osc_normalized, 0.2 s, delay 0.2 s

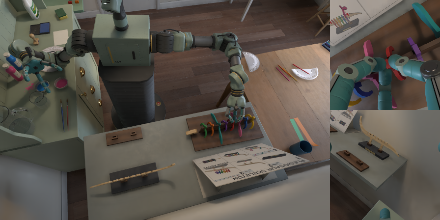R 266 -360 261, 74 67 -7, 65 -74 -18, 142, tips 0 -82 147, 71 41 147, -71 41 147. L 425 594 106, 62 11 -78, 17 -99 0, 3, tips 0 14 146, 5 -4 145, -8 -4 144. Base. Camera 796 158 1017, -43 6 -90, 3 100 5

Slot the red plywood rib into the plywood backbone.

[0.000, 0.000, 0.000, 0.000, 0.000, 0.000, -1.00, 0.000, 0.000, 0.000, 0.000, 0.000, 0.000, 0.000, 0.000, 0.000, 0.000, 0.002, 0.144, 0.000, 0.000, 0.000, 1.00, 0.000, -0.018, -0.010, -0.015, 0.015, -0.013, 0.019, 0.009, -0.013, 0.000, 0.000, 0.000]
